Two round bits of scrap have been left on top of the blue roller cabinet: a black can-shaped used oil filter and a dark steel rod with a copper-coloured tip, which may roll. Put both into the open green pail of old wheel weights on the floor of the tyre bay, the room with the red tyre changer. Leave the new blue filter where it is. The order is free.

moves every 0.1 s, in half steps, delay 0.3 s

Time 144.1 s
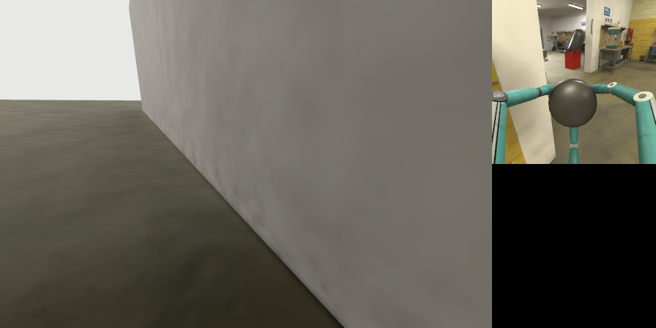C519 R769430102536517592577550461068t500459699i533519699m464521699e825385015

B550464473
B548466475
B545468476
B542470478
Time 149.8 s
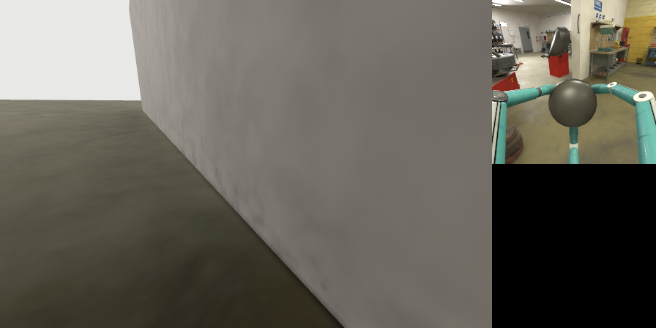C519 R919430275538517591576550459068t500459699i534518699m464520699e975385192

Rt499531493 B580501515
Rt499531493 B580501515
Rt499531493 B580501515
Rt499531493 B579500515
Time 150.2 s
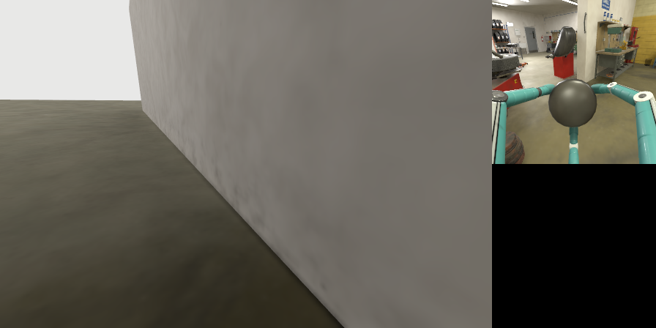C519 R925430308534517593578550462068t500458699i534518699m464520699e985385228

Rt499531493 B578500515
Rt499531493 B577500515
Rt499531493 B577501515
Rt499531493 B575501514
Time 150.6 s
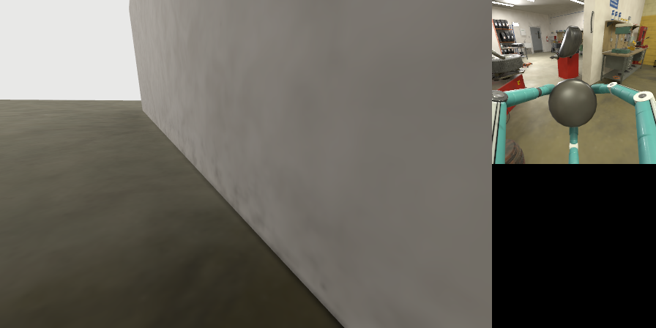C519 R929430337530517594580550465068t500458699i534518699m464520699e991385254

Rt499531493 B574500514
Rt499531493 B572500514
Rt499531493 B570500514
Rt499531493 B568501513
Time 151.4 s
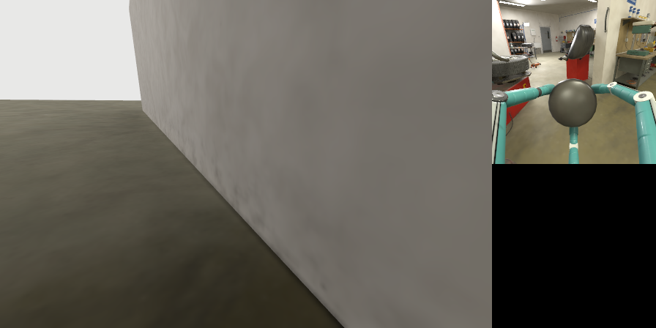C519 R935430401522517596582550472068t500458699i534518699m464520699e999385328

Rt499531493 B557500511
Rt499531493 B554500510
Rt499531493 B551500509
Rt499531493 B548500509
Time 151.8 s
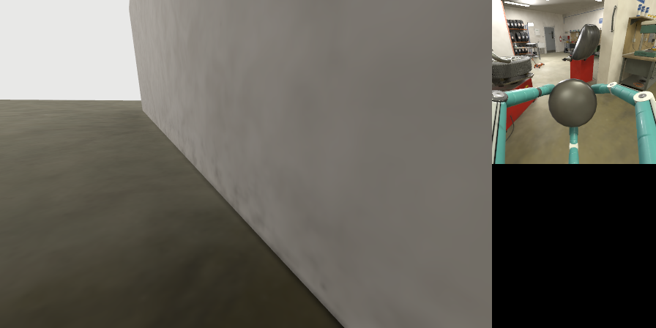C519 R935430427519517597583550475068t500458699i534518699m464520699e999385355

Rt499531493 B545500509
Rt499531493 B542500508
Rt499531493 B539500508
Rt499531493 B536500507
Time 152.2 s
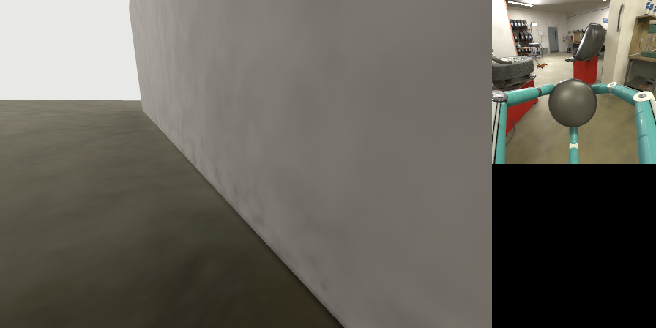C519 R935430448516517597584550477068t500458699i534518699m464520699e999385377

Rt499531493 B533500506
Rt499531493 B529500505
Rt499531493 B525500505
Rt499531493 B522500504
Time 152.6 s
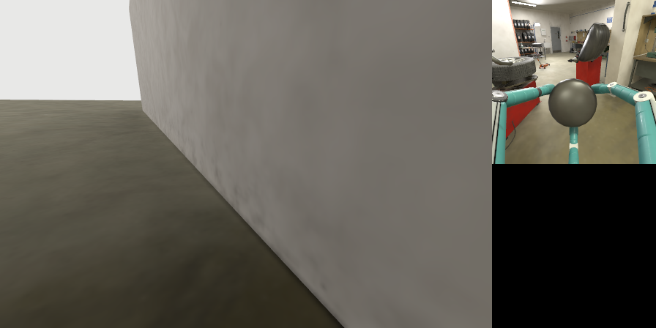C519 R934430463514517598584550479068t500458699i534518699m464520699e999385394

Rt499531493 B518500504
Rt499531493i475481492 B515500503
Rt499531493 B511500502
Rt499531493 B507500501
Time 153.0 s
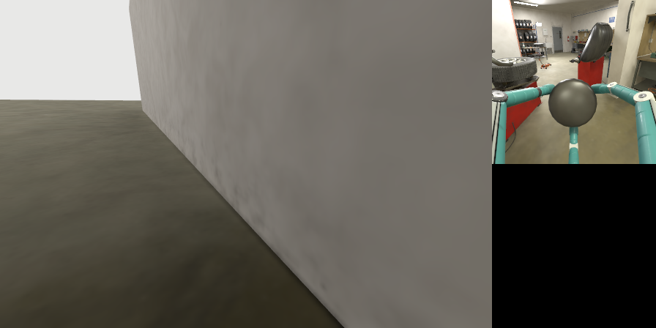C519 R934430474513517598585550480068t500458699i534518699m464520699e999385404

Rt499531493i474482492m539469484
Rt499531493 B502500500
Rt499531493m538469484 B504499501
Rt499531493m538470485 B508499501
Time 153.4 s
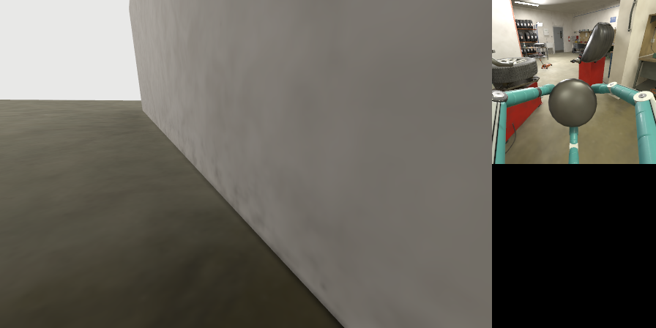C519 R933430478512517598585550481068t500458699i534518699m464520699e999385408

Rt499531493m537470485 B511498501
Rt499531493 B515498502
Rt499531493m538470485 B518498502
Rt499531493i475482492 B522497503
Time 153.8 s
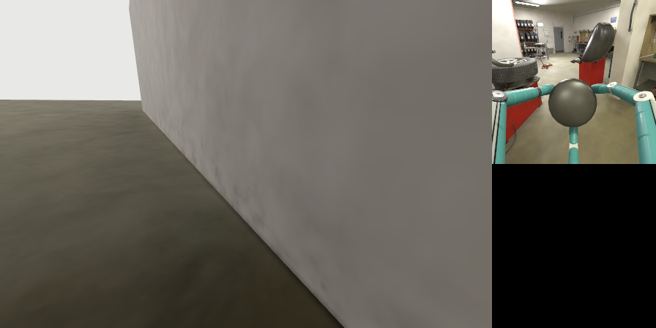C519 R933430479512517598585550481068t500458699i534518699m464520699e999385409

Rt499531493 B526496503
Rt499531493 B529496504
Rt499531493 B532496504
Rt499531493 B536495504
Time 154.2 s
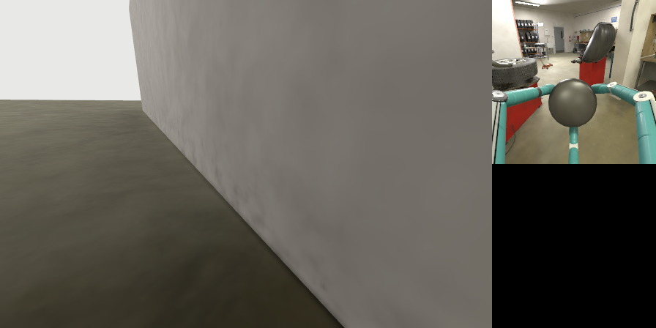C519 R934430486511517598585550481068t500458699i534518699m464520699e999385417

Rt499531493 B540495504
Rt499531493 B542495505
Rt499531493 B545494506
Rt499531493 B548493506
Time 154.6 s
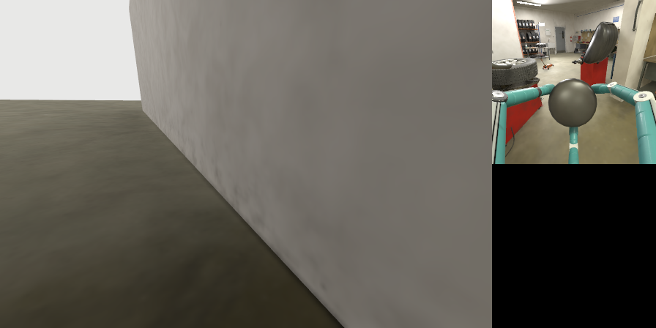C519 R936430501510517598585550483068t500458699i534518699m464520699e999385435

Rt499531493 B552493506
Rt499531493 B554493506
Rt499531493 B557493507
Rt499531493 B559492507
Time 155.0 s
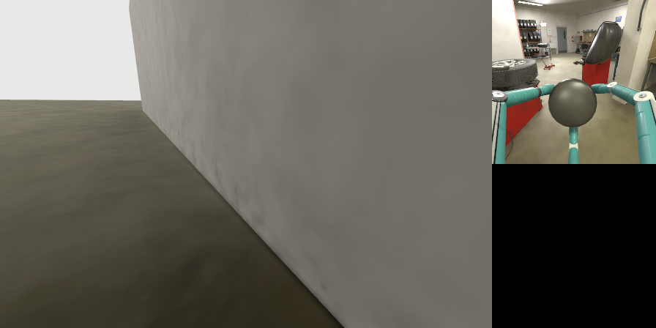C519 R938430520509517598585550484068t500458699i534518699m464520699e999385456

Rt499531493 B562492507
Rt499531493 B564492508
Rt499531493 B566492508
Rt499531493 B568491508
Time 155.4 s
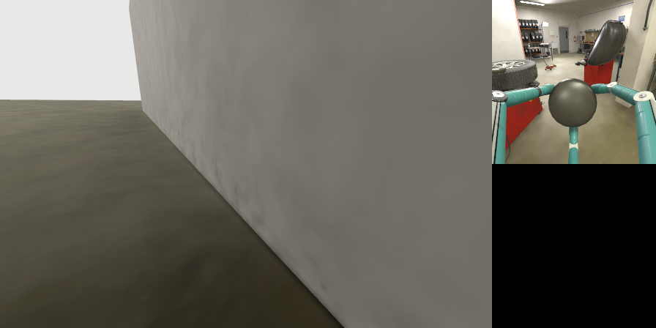C519 R940430540507517598586550485068t500458699i534518699m464520699e999385474

Rt499531493 B570490508
Rt499531493 B572490509
Rt499531493 B573491509
Rt499531493 B575491509
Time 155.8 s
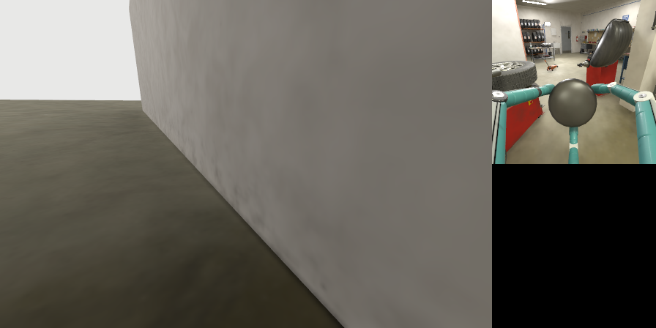C519 R942430570504517598586550488068t500458699i534518699m464520699e999385511

Rt499531493 B576490509
Rt499531493m537469485 B577490509
Rt499531493 B578490509
Rt499531493 B579490509
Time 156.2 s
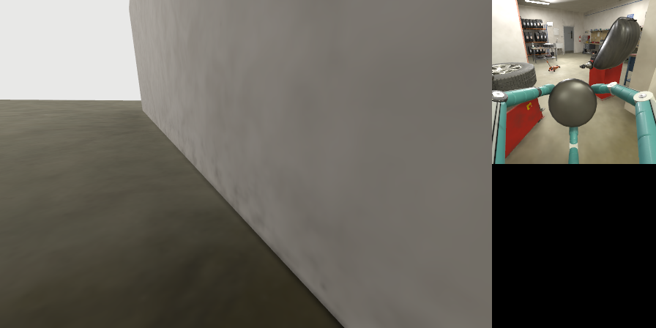C519 R944430601502517599586550490068t500458699i534518699m464520699e999385543

Rt499531493 B579490510
Rt499531493 B579490510
Rt499531493 B580489509
Rt499531493 B580489509
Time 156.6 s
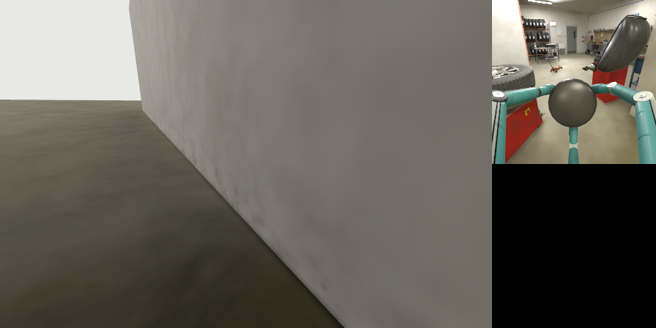C519 R945430633499517599586550492068t500458699i534518699m464520699e999385577

Rt499531493 B580490510
Rt499531493 B579490510
Rt499531493 B579490509
Rt499531493 B579490509
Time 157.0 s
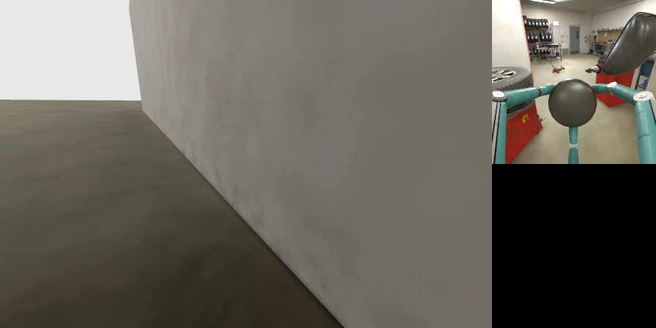C519 R945430661497517598587550494068t500458699i534518699m464520699e999385604

Rt499531493 B578490509
Rt499531493 B577490509
Rt499531493 B575490509
Rt499531493 B574490509
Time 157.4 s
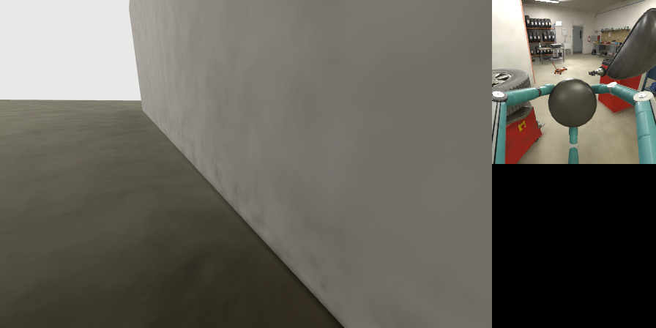C519 R944430693494517598587550497068t500458699i534518699m464520699e999385639

Rt499531493 B573491509
Rt499531493 B572491509
Rt499531493 B570491508
Rt499531493 B568491508
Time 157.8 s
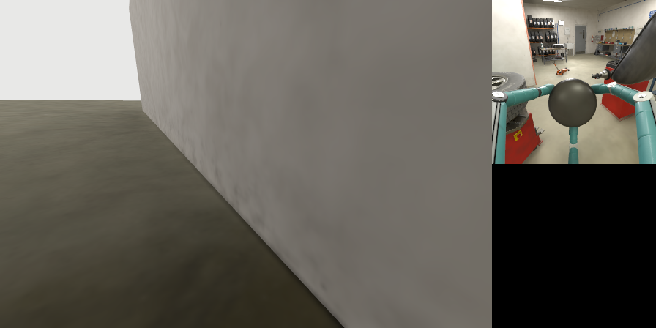C519 R942430728491517598587550499068t500458699i534518699m464520699e999385680

Rt499531493 B566492508
Rt499531493 B563492508
Rt499531493 B561492507
Rt499531493 B559492507
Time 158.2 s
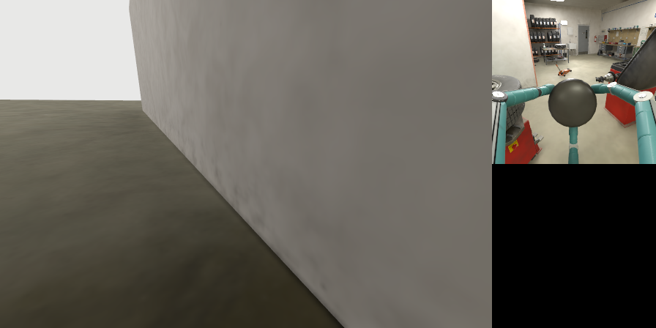C519 R940430753489517598587550501068t500458699i534518699m464520699e999385703

Rt499531493 B556492507
Rt499531493m538470485 B553493507
Rt499531493i476482493 B551493506
Rt499531493 B548494505
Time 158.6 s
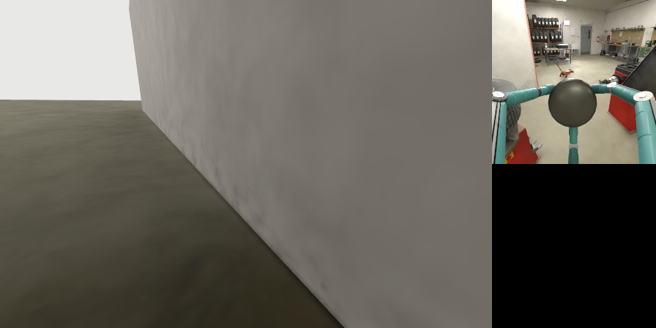C519 R937430781487517598587550503068t500458699i534518699m464520699e999385736

Rt499531493 B545494505
Rt499531493 B541495505
Rt499531493 B538495505
Rt499531493 B535495504
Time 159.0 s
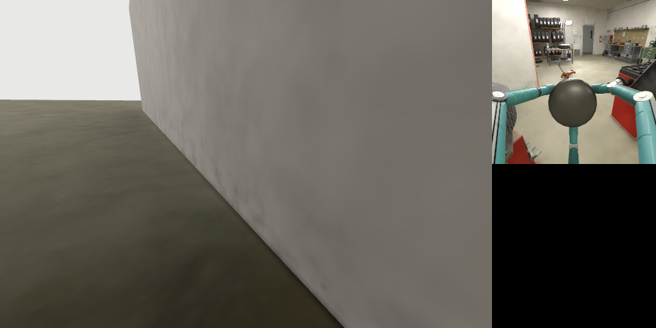C519 R935430799485517597587550504068t500458699i534518699m464520699e999385752

Rt499531493 B532495504
Rt499531493 B529496503
Rt499531493 B525497503
Rt499531493 B521497503
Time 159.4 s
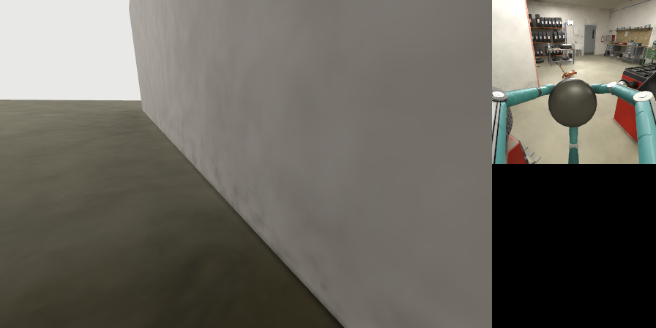C519 R932430815484517597587550505068t500458699i534518699m464520699e999385769

Rt499531493 B517498502
Rt499531493 B514498502
Rt499531493 B511499501
Rt499531493 B507499501
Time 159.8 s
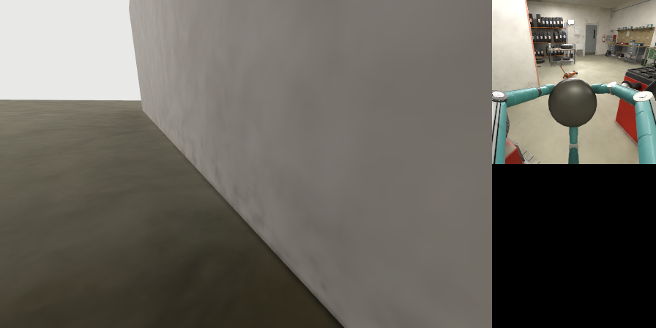C519 R931430827483517597587550506068t500458699i534518699m464520699e999385783

Rt499531493
Rt499531493
Rt499531493
Rt499531493
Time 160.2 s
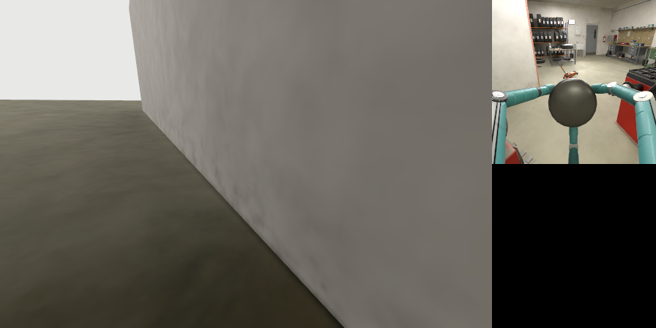C519 R930430831483517597587550507068t500458699i534518699m464520699e999385786

Rt499531493
Rt499531493
Rt499531493
Rt499531493
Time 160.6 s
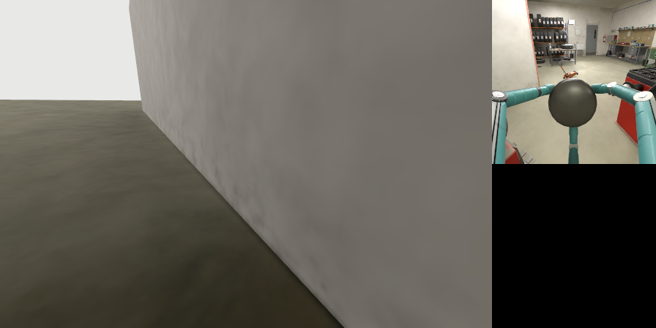C519 R930430830483517597587550507068t500458699i534518699m464520699e999385786

Rt499531493
Rt499531493
Rt499531493
Rt499531493
Rt499531493
Rt499531493
Rt499531493 B501500500
Rt499531493 B504499501
Rt499531493 B508499502
Rt499531493 B513498502
Rt499531493 B517498503
Rt499531493 B520497504
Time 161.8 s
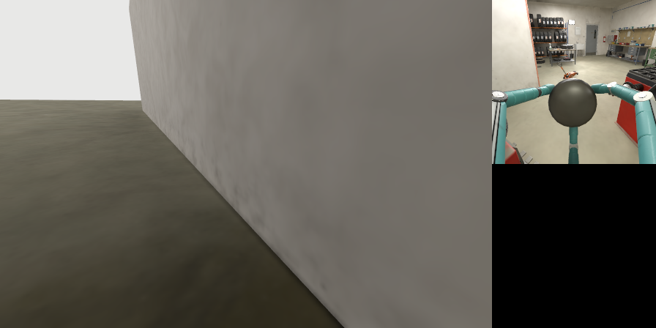C519 R930430831482517597587550507068t500458699i534518699m464520699e999385788

Rt499531493 B524497505
Rt499531493 B528496505
Rt499531493 B531496506
Rt499531493 B534495507
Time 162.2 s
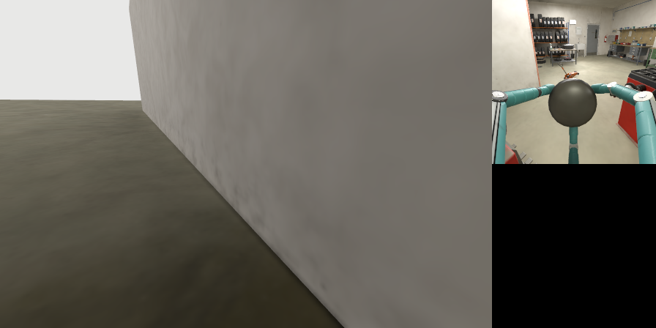C519 R928430838482517597586550508068t500458699i534518699m464520699e999385796

Rt499531493 B538495507
Rt499531493m537469485 B542495508
Rt499531493 B545494508
Rt499531493 B548494509
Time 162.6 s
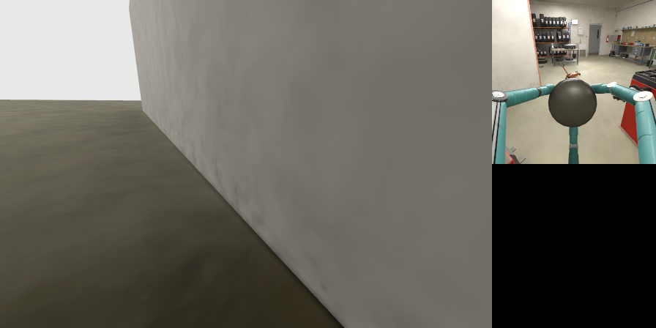C519 R925430849480517596586550509068t500458699i534518699m464520699e999385807

Rt499532493 B551493510
Rt499532493 B554493511
Rt499531493 B557493511
Rt499531493 B560493511
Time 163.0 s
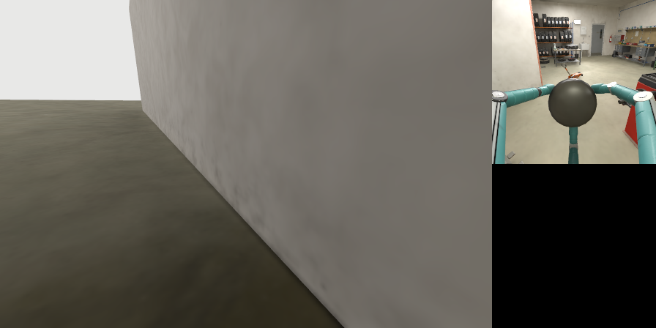C519 R920430866478517596586550511068t500458699i534518699m464520699e999385826

Rt499531493 B563492512
Rt499532493 B565491513
Rt499532493 B567491513
Rt499531493 B568491513
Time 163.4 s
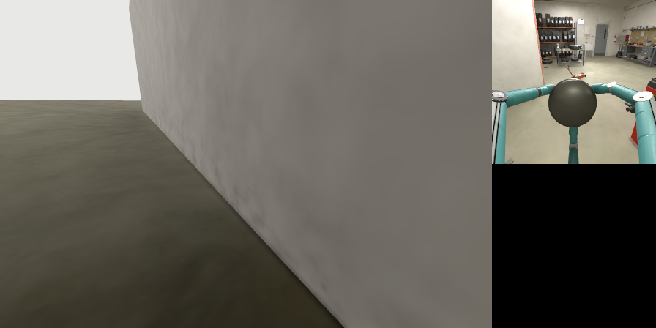C519 R914430888475517595586550514068t500458699i534518699m464520699e999385851

Rt499531493m537470485 B570491513
Rt499531493 B572491514
Rt499532493 B575491514
Rt499531493m538469485 B576491514
